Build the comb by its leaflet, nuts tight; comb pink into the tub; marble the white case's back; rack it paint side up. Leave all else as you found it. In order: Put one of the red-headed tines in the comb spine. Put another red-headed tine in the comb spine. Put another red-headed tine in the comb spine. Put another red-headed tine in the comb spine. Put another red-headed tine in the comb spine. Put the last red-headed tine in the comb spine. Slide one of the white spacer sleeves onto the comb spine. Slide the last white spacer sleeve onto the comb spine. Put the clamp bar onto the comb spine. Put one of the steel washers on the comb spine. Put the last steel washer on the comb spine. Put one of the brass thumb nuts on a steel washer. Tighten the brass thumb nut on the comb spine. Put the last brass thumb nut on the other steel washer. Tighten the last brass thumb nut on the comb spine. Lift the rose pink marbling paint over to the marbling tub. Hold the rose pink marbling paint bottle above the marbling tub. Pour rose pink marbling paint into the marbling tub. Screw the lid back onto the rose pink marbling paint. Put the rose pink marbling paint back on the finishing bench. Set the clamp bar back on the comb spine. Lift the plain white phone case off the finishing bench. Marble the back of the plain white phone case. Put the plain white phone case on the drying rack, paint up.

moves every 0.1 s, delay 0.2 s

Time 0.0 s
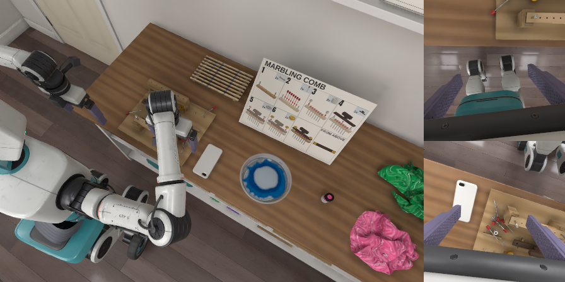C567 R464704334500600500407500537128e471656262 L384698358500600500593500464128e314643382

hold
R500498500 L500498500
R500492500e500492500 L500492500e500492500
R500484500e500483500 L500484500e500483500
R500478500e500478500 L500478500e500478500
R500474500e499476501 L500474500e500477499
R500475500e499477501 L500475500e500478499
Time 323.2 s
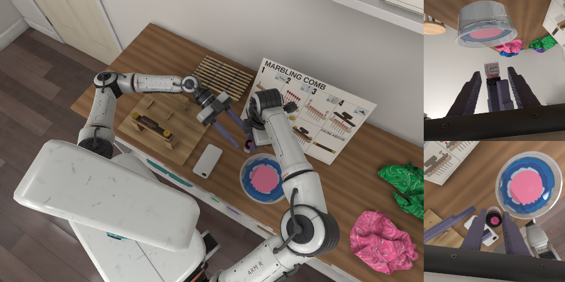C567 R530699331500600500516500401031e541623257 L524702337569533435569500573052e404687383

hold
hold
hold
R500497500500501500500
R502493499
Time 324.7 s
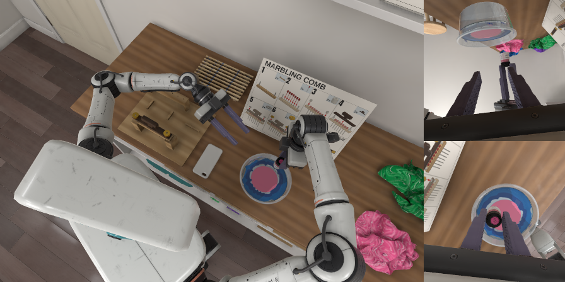C567 R560708317500600499484499401031e553627244 L523701338569533435569500572052e402687383

R547524476500513499500e520527481
R548524476500514500500e517527484
R548523477500514500500e511521488
R547523477500513499500e509519492
R543523479500512499500e509523493
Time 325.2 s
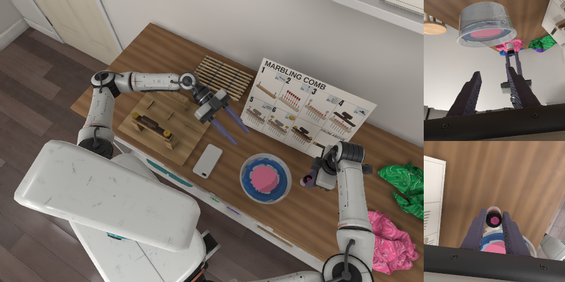C567 R586721304499600499458499409031e562639235 L523701338569533435569500572052e402687383

R537523482500511499500e508524496
R527522487500508499500e505518499
R516519493500504499500
R507516497500502499500
R502512499
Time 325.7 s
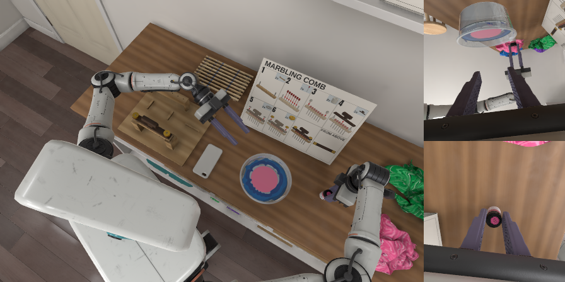C567 R606734294500600499441499419031e567651232 L523701338569533435569500572052e402687383

R500507500
hold
R500501500
R500501500
hold
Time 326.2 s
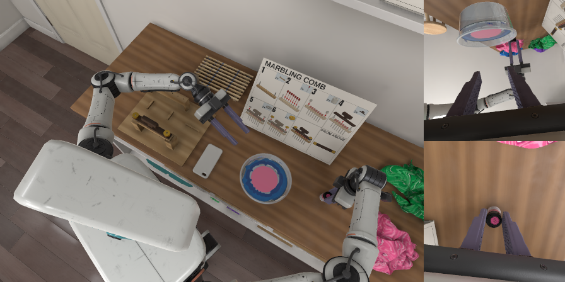C567 R607739294501600499441500420031e567654232 L523701338569533435569500572052e402687383

hold
R500501500500500500516
hold
hold
hold
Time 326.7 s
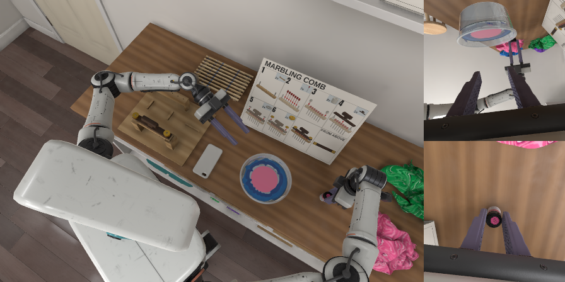C567 R607739294501600499441500420031e567654233 L523701338569533435569500572052e402687383

hold
hold
R500497500
R500493500
R500487500
R500480500
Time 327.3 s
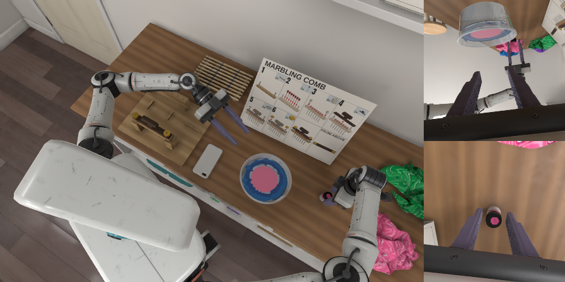C567 R607738294500600499441500420047e567654232 L523701338569533435569500572052e402687383

R500479501
R500484500
R500491500
hold
hold
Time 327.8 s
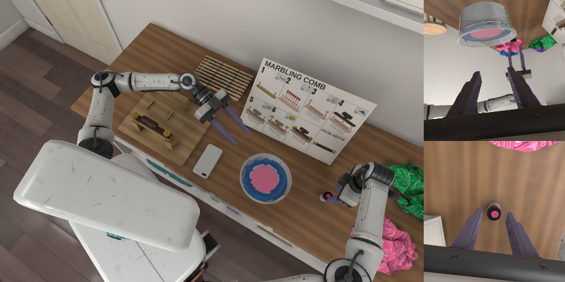C567 R607730294501600499441500420047e567650232 L523701338569533435569500572052e402687383

R500500500
hold
R496500501500498501494 L500497500500499501500
R489499504501494502500 L500491501501496504500
R478497509503487503500 L501482502503491508500
R464495515505480504494 L501471503504486513500
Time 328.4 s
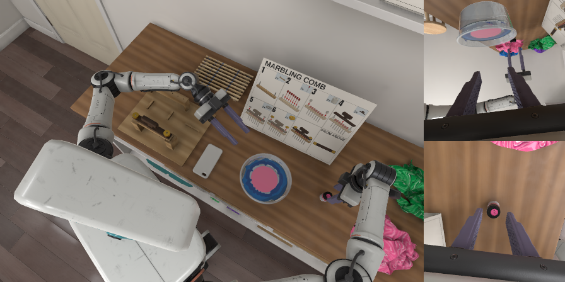C567 R605729294499600500444499417040e567649231 L523699338569535437567501574052e401685384

R454495518506475505500 L500462504505482515500
R450494520506472506500 L500458505505479516500
R448494521507471506500e499497499 L500456506505477517500e519449501
R445494522508470506500 L500453507505475517500
R443493522510470505500 L500450508506472515500
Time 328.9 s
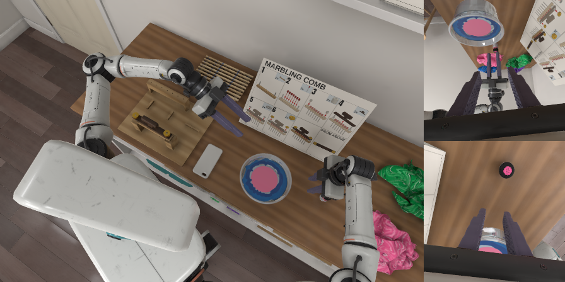C567 R583726303490599507483505402035e567648228 L523682340573557462541508591052e403668386

R442493522511470505500 L499449507506471513500
R442493523512469504500 L498449507507471512500
R443493523513469504500 L498448507507471511500
R443493523514470503500 L498450507507472509500e530443461
R443493523515471503500 L497454506508474507500
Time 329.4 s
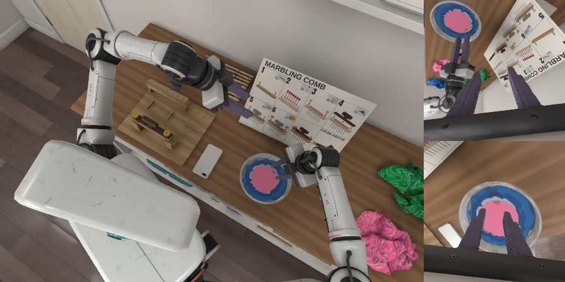C567 R552722315475596516539525411035e567649229 L522654344563577507488501599052e421637379

R443492523516472502500 L496461504507478505500
R443493523517472501500e498508516 L497473502505485503500
R443493523517472501500e496506520 L499485502503492502500
R443492523518472500500e495510523
R443492523519473500500e494512524 L500499501501499500500
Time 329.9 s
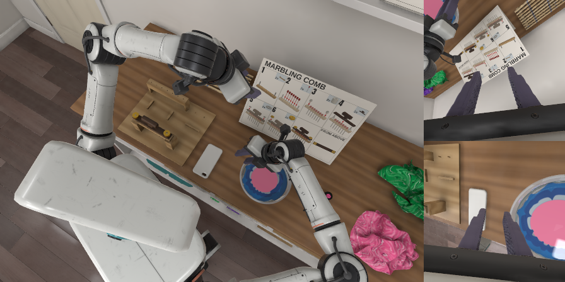C567 R520718328461588525577547456035e566653237 L521633346546580538451487586052e434613359

R443492523520474500500
R443492522521475499500
R443491522522476498500
R444491522523476498500
R444492522523477497500
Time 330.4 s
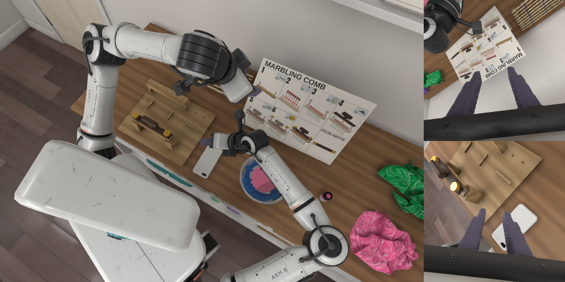C567 R485713341446577534584549523035e560660254 L521632347545580540449486585052e435612357

R444492523524478497500
R444492523525478497500
R445491522525480496500
R450492520523482496500
R458494517520485497500
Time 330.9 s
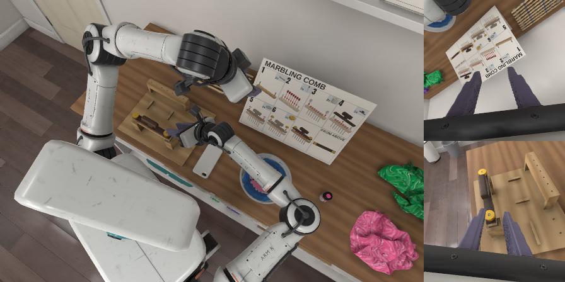C567 R457709352435565540567525570035e552666268 L521632347545580540449486585052e435612357

R471496512514490498500
R484497507508495499500
R494499503504498500500
hold
hold
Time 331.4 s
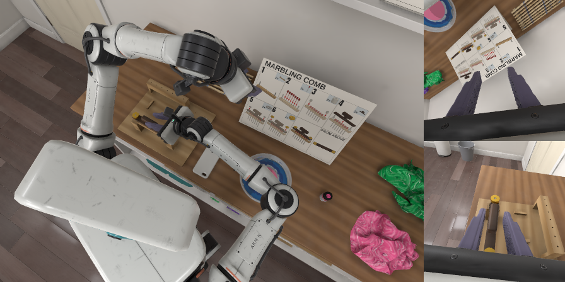C567 R439706359430557542552500586034e541671278 L521632347545580540449486585052e435612357

hold
R499504501
R497509502
R494514504
R493517505
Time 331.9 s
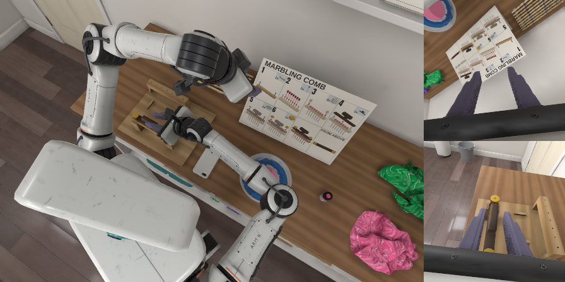C567 R439708359429557543552500586034e541673279 L521632347545580540449486585052e435612358

R493515504499500499500
R496510503
R498506501
hold
hold
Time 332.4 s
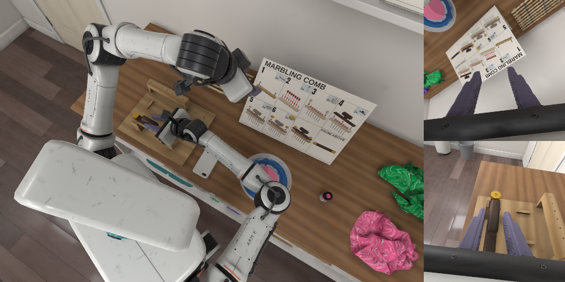C567 R436714361430558542552500586034e538675281 L521632347545580540449486585052e435612358

R500500500500500500466
hold
hold
hold
R500499500
R500496500
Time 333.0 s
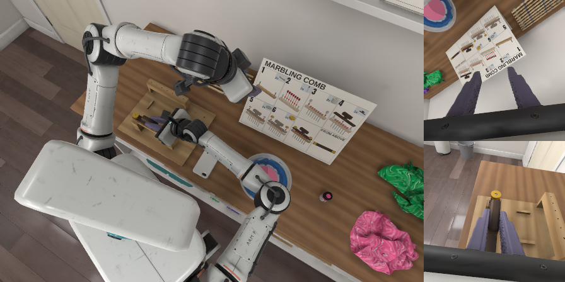C567 R436715361430558542552500586019e538676281 L521632347545580540449486585052e435612358

R500492500
R500489500
R500490500
R500493500
hold
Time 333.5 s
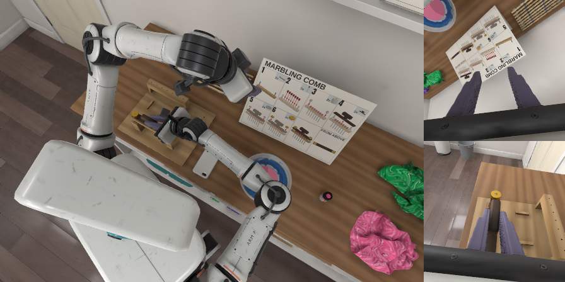C567 R436712361430558542552500586019e538674281 L521632347545580540449486585052e435612358

hold
hold
R502498502
R504496505
R506492510
R507488512
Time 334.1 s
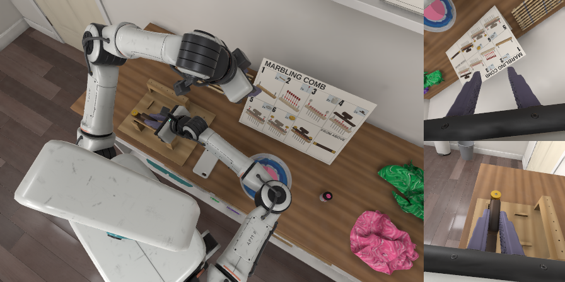C567 R437710362430558542552500586019e537673281 L521632347545580540449486585052e435612358

R509482511501501500500
R512477507501502500500
R518475498501503501500
R526476489500504501500
R535480479500505500500e530484474
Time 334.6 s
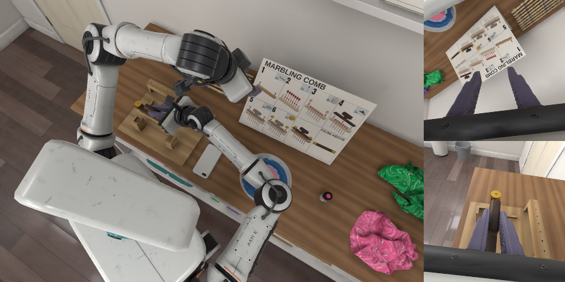C567 R443700366431557544554500584019e539669280 L521632347545580540449486585052e435612358

R542486471500506500500e535484465
R545493468500507500500
R547497467500507500500
R547498466499507500500
R547499466499507501500
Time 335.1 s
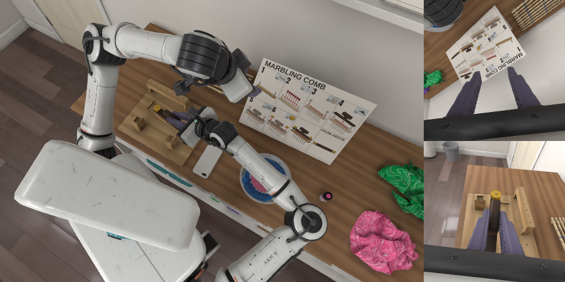C567 R463693353436557552563499578019e554663265 L521632347545580540449486585052e435612358

R548500466500507500500
R549501466500507500500
R548500466499508500500
R548500466499508500500
R549500466500507500500e502505439
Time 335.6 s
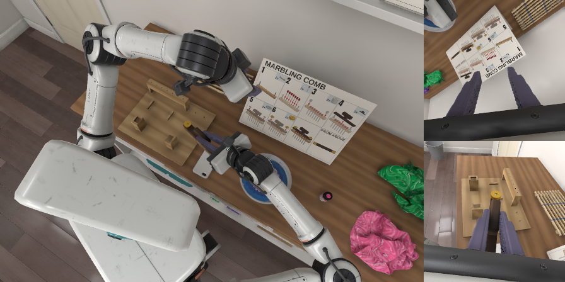C567 R490693334444557561573499568019e568665235 L521632347545580540449486585052e435612358

R550500466500507500500e497504439
R549500465499508500500
R548500466499508500500
R545500468500507500500
R541500472500506501500
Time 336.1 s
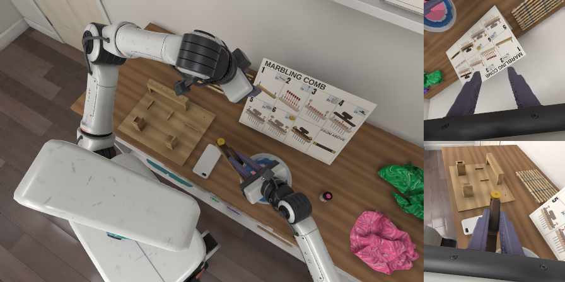C567 R517693315454557568583500556019e568668202 L521632347545580540449486585052e435612358

R530500480500504500500
R519500487500503500500
R509500494
hold
hold
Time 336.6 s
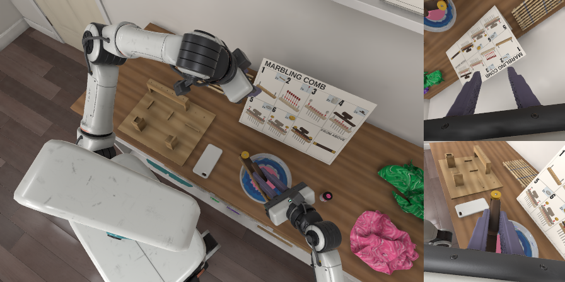C567 R533692304460557572588500548019e562669182 L521632347545580540449486585052e435612358

hold
hold
R500505500
R500510500500499500500
R499516500
R499520500
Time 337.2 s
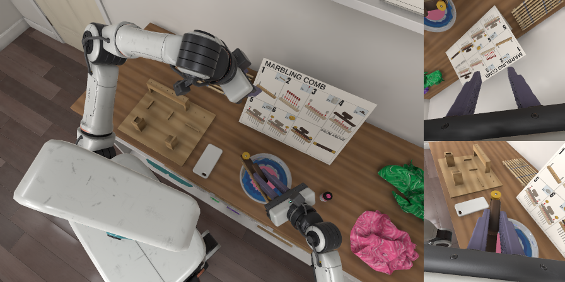C567 R533694304460557572587500549019e561669182 L521632347545580540449486585052e435612358

R500522500
R500520500
R500517500
R500513500
R502507502
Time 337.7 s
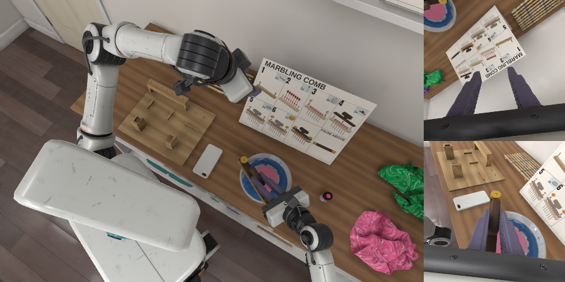C567 R533705304460557571587500549019e561672181 L521632347545580540449486585052e435612358

R504501504
R507499506
R509499508
R511499508e504498508
R513499508
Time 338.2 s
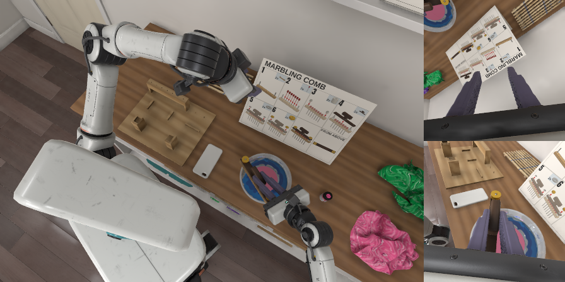C567 R536708307459557571587500549019e562674184 L521632347545580540449486585052e435612358

R514499508500500499500
R515500508
R515499508
R514499507
R514499508
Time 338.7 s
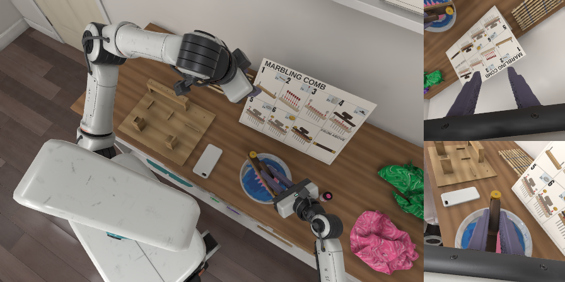C567 R544708311460558571587500549019e564674189 L521632347545580540449486585052e435612358

R514500508
R514500508
R514499508
R513499507
R513499506
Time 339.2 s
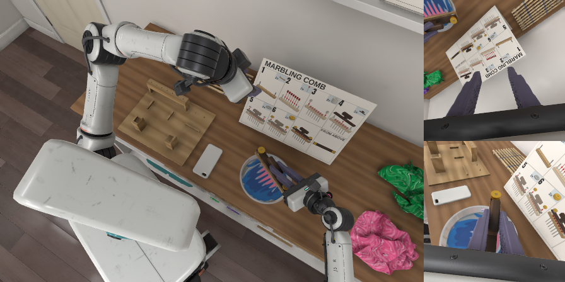C567 R551708315460558571587500549019e566675193 L521632347545580540449486585052e435612358

R512499504
R511500503
hold
hold
R500499500
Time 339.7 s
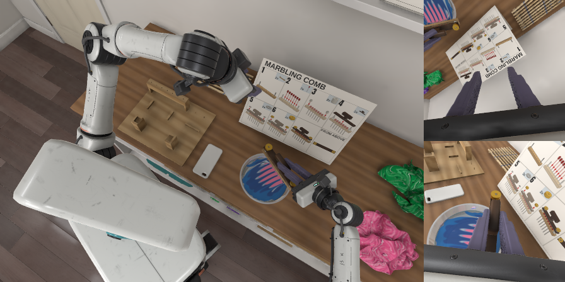C567 R557708318460558571587500549019e567676197 L521632347545580540449486585052e435612358

hold
hold
R501499500
R501499499
R499499497
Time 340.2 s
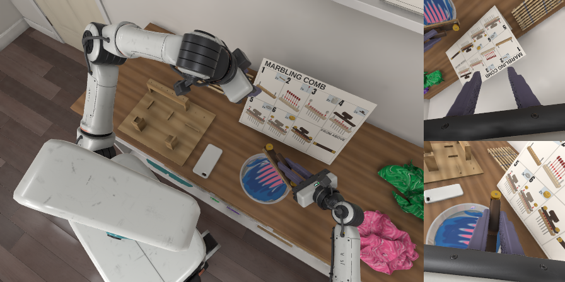C567 R558708318460558571587500549019e567676197 L521632347545580540449486585052e435612358

R496500495
R493500493
R490499492
R488499492
R487500491
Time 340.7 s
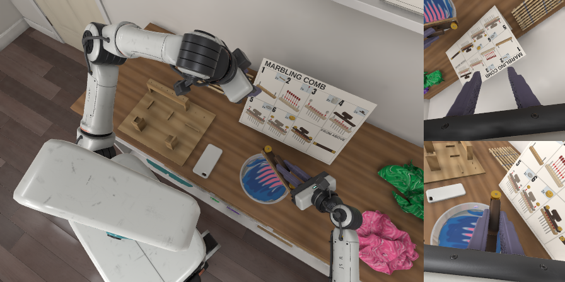C567 R556708316460558571587500549019e566676195 L521632347545580540449486585052e435612358

R486500491500499501500
R485499492
R485499493
R486499492
R486499492
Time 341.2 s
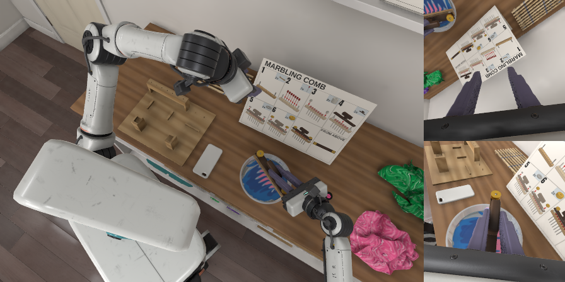C567 R548708311459558571587500550019e564675190 L521632347545580540449486585052e435612358

R486499492
R486500492
R486500492
R488499493
R490498494
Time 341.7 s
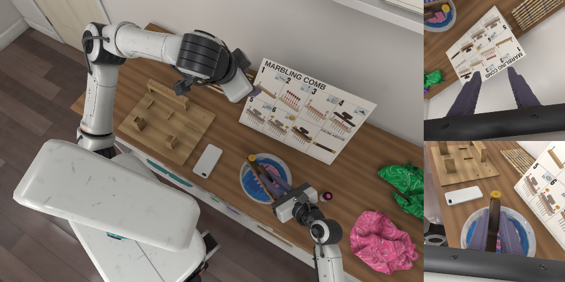C567 R540708307459558571587500550019e562674185 L521632347545580540449486585052e435612358

R494494497
R498490499e500494498
R499487500
R500483500
R500478500
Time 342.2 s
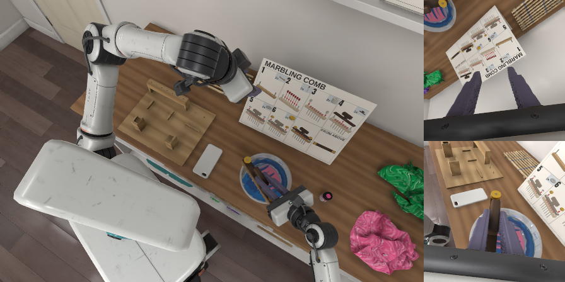C567 R537704305459558571587500550019e561672182 L521632347545580540449486585052e435612358

R500475500
R500479500
R500485500
R500491500
hold
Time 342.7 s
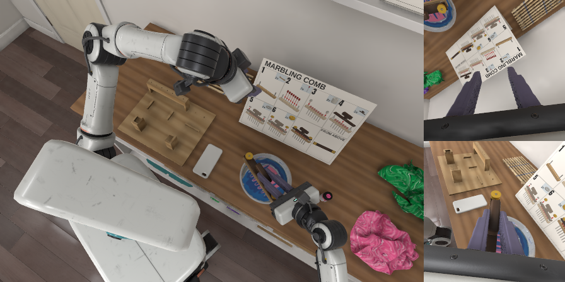C567 R537694305459558571587500550019e562670183 L521632347545580540449486585052e435612358

hold
hold
R500496500 L501496499498502498500
R499490501 L501491499496504496500
R496480503500499500500 L502484498493507493500
R491470505500498500500 L503477496491510489500
